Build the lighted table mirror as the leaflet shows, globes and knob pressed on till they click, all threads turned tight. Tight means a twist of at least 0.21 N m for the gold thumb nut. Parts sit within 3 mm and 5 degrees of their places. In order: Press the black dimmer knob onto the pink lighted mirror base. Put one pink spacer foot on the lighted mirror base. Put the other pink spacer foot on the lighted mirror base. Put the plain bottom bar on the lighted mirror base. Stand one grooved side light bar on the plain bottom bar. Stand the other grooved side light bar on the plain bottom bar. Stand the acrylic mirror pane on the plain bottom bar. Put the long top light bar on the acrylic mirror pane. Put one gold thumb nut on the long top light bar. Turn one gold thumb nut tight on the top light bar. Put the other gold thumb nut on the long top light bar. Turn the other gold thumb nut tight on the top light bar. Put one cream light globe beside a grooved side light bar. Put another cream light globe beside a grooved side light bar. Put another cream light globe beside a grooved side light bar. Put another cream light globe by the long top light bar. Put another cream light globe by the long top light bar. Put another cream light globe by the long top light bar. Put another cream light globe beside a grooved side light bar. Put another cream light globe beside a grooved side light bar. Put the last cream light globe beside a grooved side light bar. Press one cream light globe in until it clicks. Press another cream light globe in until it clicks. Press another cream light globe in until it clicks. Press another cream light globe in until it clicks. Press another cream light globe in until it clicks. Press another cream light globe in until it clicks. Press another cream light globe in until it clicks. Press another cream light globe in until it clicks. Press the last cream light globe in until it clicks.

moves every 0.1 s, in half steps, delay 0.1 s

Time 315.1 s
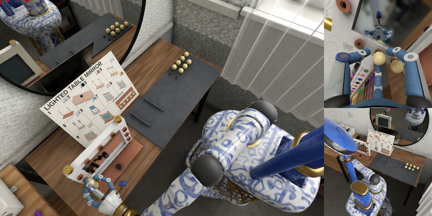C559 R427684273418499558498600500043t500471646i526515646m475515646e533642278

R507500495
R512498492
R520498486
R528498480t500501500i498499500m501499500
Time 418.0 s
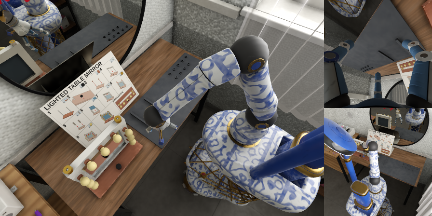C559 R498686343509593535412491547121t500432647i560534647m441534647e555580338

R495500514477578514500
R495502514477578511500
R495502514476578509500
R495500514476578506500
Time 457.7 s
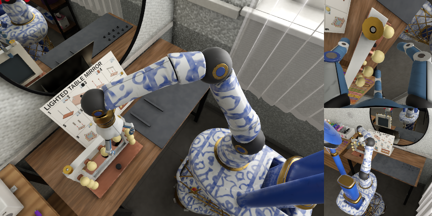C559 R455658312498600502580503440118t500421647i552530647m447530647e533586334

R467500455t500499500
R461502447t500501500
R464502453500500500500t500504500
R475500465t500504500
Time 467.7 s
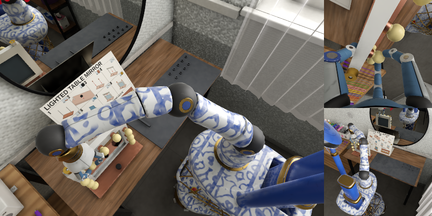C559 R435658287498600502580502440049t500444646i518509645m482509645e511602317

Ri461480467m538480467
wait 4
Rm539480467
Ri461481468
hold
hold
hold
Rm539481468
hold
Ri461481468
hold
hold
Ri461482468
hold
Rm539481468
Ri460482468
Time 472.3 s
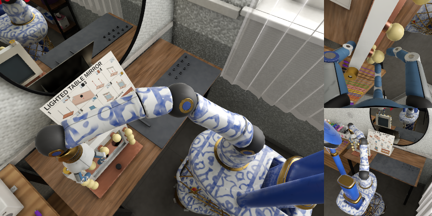C559 R435658286498600502580502440086t500430646i536521646m464521646e511601317

Rt500490500i518510500m481511500
hold
Rt500501500
Rt500503500
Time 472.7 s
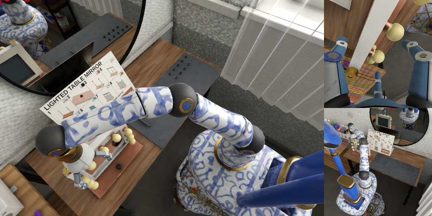C559 R435658286498600502580503440129t500418646i559534647m441534647e511601317

Rt500505500
Rt500505500
Rt500505500
Rt500504500
R502492501t500504500
R506474502502500501500t500504500
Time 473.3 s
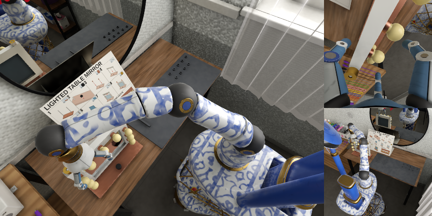C559 R435658287498600502580502440124t500426647i559534647m441534647e511601317

R519456506503502503500t500504500
R549452514509506508500t500503500
R582458522516508506500t500502500
R612474518521504494500e579432513
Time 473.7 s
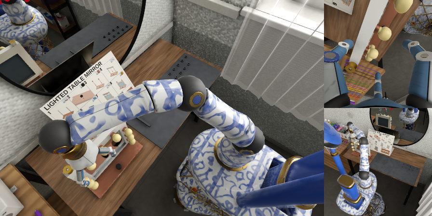C559 R442650289494600506578508438121t500431647i559534647m441534647e516595318

R617496510524500479500
R604522503528498466500
R579544498527496460500
R548564491525494463500
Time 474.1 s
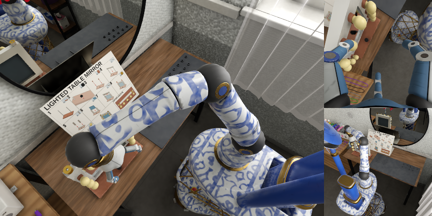C559 R466652291512596526579506439121t500431647i559534647m441534647e527586317

R522570490521494473500
R508560491516496482500
R504540495511496488500
R500520497
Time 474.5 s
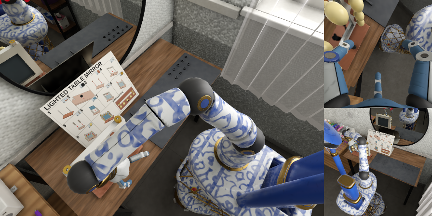C559 R469664290525589537582501442121t500431647i559534647m441534647e518593313

R500506500
hold
hold
hold
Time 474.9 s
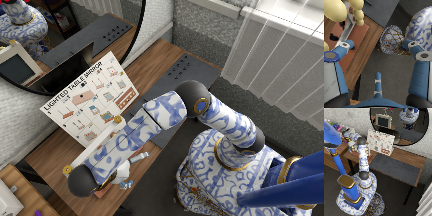C559 R469665290526589538582501443121t500431647i559534647m441534647e517594312

B500504500
B500511500
B500519500
B500526500
B500532500
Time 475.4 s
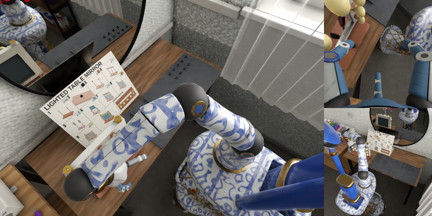C559 R466665285525589538582501443121t500431647i559534647m441534647e513594307

B500538500
B500542500
B500545500
B500548500
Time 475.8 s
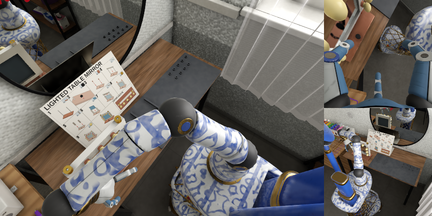C559 R458665274526589538582501443121t500431647i559534647m441534647e506594297

B500550500
B500551500
B500550500
B500548500
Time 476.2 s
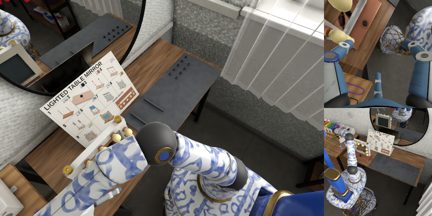C559 R445665258526589538582501443121t500431647i559534647m441534647e493594281

B500544501
B500541501
B500536500
B500531499
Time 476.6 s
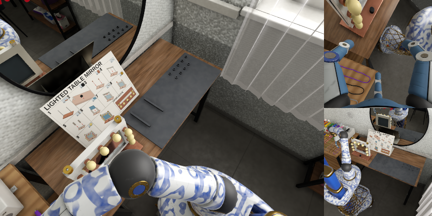C559 R433665241525589538582501443121t500432647i559534647m441534647e480594262

B500524500
B500517500
B500510500
hold
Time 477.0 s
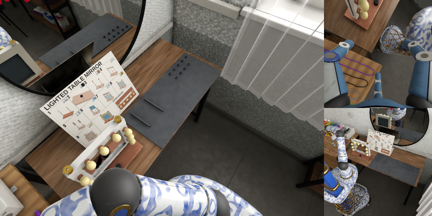C559 R428665234526589538582501443121t500431647i559534647m441534647e476594257

hold
hold
hold
hold
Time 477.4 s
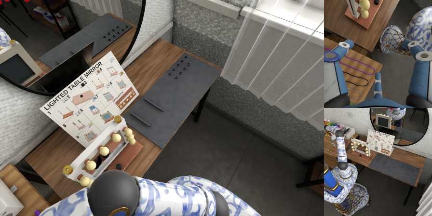C559 R427665233526589538582501443121t500431647i559534647m441534647e475594256

R493502520507500495500
R484504545514500491500
R475508568519500487500
R471510584526500486500
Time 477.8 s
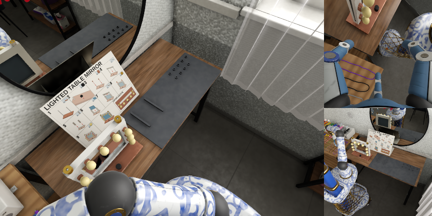C559 R425665240529585543582501443121t500432647i559534647m441534647e473596256

R470512591529500483500e469536484
R472514592530500481500e473534471
R487510587527500484500e487518472
R506508578523500489500e496504489
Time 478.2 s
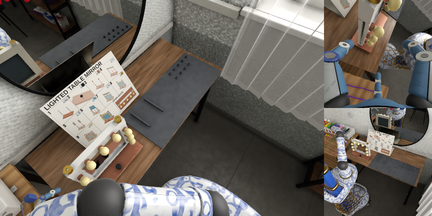C559 R420667261541569559581501442121t500431647i559534647m441534647e466604253

R518506561518500492500e503494503
R518504543511498494500
R511502521505498497500
R505500507
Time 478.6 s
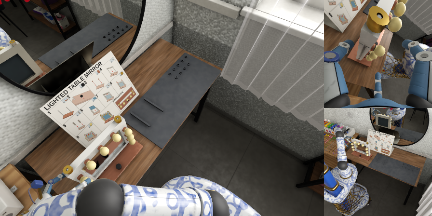C559 R423668271544562565581503442121t500432647i559534647m441534647e467602254

hold
hold
R506506508501502498500
R512512516504502498500
R514514520505502497500
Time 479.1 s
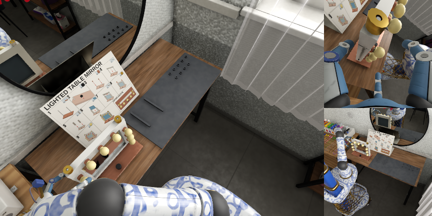C559 R424668271545561565581503442121t500432647i559534647m441534647e467602254

R512510516
R506506508501500498500
hold
hold
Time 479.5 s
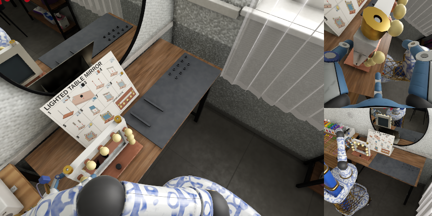C559 R426671275546559566581503441121t500432647i559534647m441534647e467602255

Rt500502500i497499500m502499500
Rt500508500i493496500m506496500
Rt500511500i490494500m510494500
Rt500510500i490494500m510494500
Rt500507500i490494500m510494500
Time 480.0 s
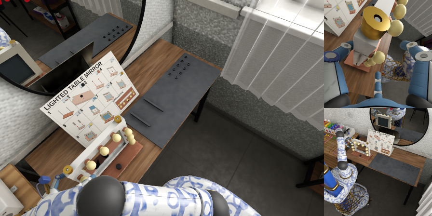C559 R426671274546559566581503441104t500440647i552530647m448530647e467602255

Rt500493500i489494500m510494500
Ri489494500m510494500
Ri490494500m510494500
Ri490494500m510494500
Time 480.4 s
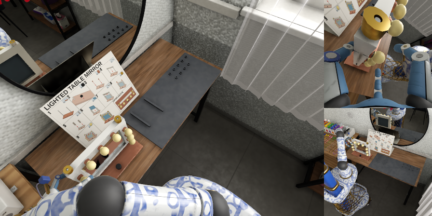C559 R426671274546559566581503441091t500436647i541524647m458524647e467602255

Ri490494500m511494500
Ri490494500m511494500
Ri490494500m511494500
Ri490494500m511494500
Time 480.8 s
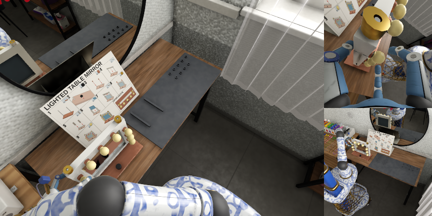C559 R426671274546559566581503441072t500434647i528516647m471517647e467602255

Ri490494500m511493500
Ri489494500m511493500
Rt500511500i496498498m505497498
Rt500525499i483490490m518490489
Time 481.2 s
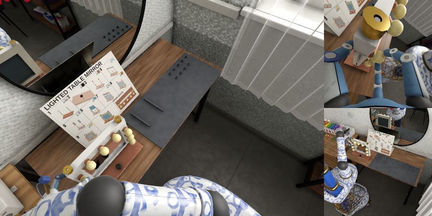C559 R426671274546559566581503441058t500434647i520511648m480511648e467602255

Rt500539495i469482476m532482475
Rt500545489i459478464m540477463
Ri459479464
Rm539478465
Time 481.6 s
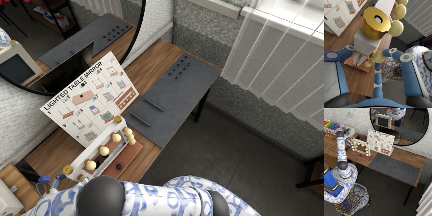C559 R426671275546559566581503441048t500444646i519509645m483509645e467602255

Ri459480465
Rt500541490
hold
Ri459480465
Rm538478466
Ri459481465
hold
hold
Rm539479466
Ri458481465
hold
Ri458482465
hold
hold
hold
hold
Rm539479467
hold
Ri458483466
Ri458483465
hold
hold
Ri457483465
hold
Rt500540490
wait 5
Rt500539490
hold
Ri457483465
Ri457484465
hold
Rm539479467
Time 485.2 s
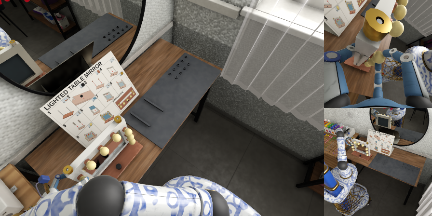C559 R425671275547559566581502441048t500445646i519510645m483510645e467603255

Rt500522497i473488484m525487485
Rt500502500i497499499m503498499
R503498497t500499500i501500500m499500500
Rt500499500i501501500m499501500
Rt500499500i501502500m499501500
R501500498t500499500i501502500m499502500
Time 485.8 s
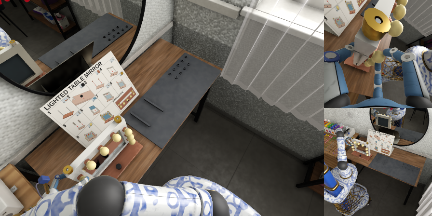C559 R426671274546559566581503441054t500441646i521510646m481511646e467602255

Rt500494500i510508500m489507500
Rt500488500i520512500m480512500
Rt500483500i527517501m472516501
Rt500486501i526516501m472516501
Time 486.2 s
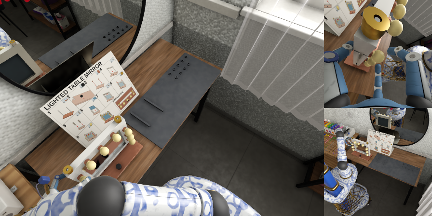C559 R426671274546559566581503441079t500433646i533519646m468519646e467602255

R500506500t500491501i521513500m477513500
R500522500t500494500i513507499
R502540501t500497500
R500554503t500500499
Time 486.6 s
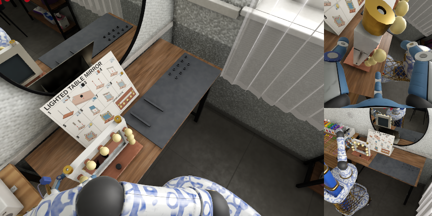C559 R426674274546559566581503441126t500419647i557533647m442533647e467603255

R500554503t500502500
R500544500t500504500
R501528498t500504500
Rt500505500
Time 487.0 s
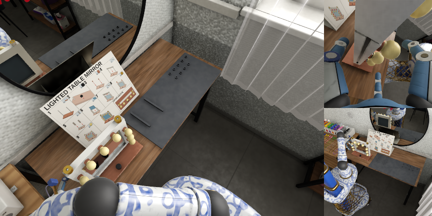C559 R426684274546559567581503441126t500423647i559534646m441534647e463608255

Rt500505500
Rt500505500i498499500m501499500
Rt500509500i493496500m506496500
Rt500513500i489494500m510494500
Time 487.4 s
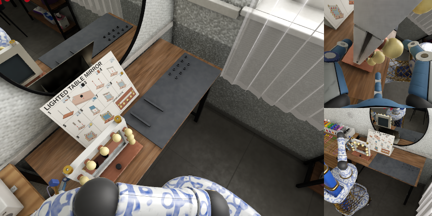C559 R426685274546559566581503441121t500428647i558533646m442534647e463608255

Rt500512500i489494500m510494500
Rt500509500i489494500m510494500
Rt500506500i489494500m510494500
Rt500493500i489494500m510494500
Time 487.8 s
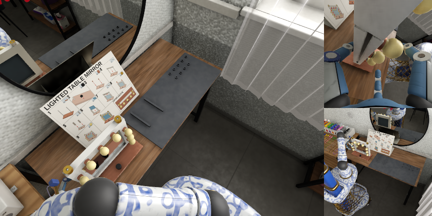C559 R425685274546559566581503441092t500441647i544525646m455526647e463608255

Ri490494500m510494500
Ri490494500m510494500
Ri490494500m511494500
Ri490494500m511494500
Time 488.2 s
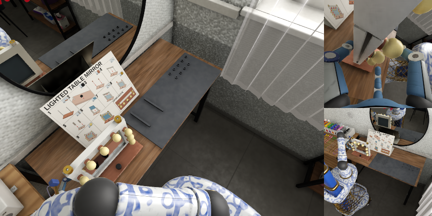C559 R426685274546559566581503441081t500434647i533519647m465520647e463608255

Ri490494500m511494500
Ri490494500m511494500
Ri490494500m511494500
Ri489494500m511493500
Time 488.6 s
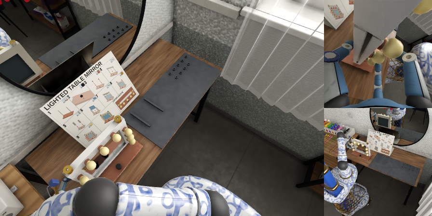C559 R426685274546559566581503441062t500434647i522513647m478513647e463608255

Rt500513500i496498498m505497498
Rt500526499i483490490m517490489
Rt500539495i469482476m532482475
Rt500545489i460477464m540477463
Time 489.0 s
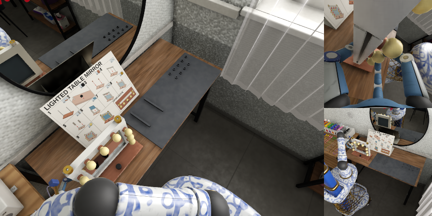C559 R425685274546559566581503441050t500443647i518510646m482510646e463608255

Rm539478465
Ri461479465
Ri461480466m538479467
hold
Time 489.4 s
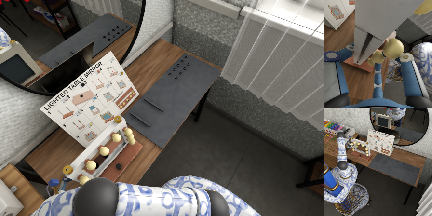C559 R425685275546559566581503441048t500444646i518509645m483510645e463609255

Ri460480466m538478467
hold
hold
hold
Ri460480466m538479467
Ri460481467
hold
Rm538479468
hold
hold
hold
hold
Ri460481467
hold
hold
hold
Ri460482466
Ri460482467
Rm538480469
hold
Ri459482467
Rt500541490
hold
hold
hold
Ri459483467
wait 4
Rt500535492i463484472m534482475
R501498498t500515499i482493492m516492492
Rt500499500i500500501m500500501
Rt500499500i501500500m499500500
Rt500499500i501501500m499501500
Rt500499500i501501499m499501499
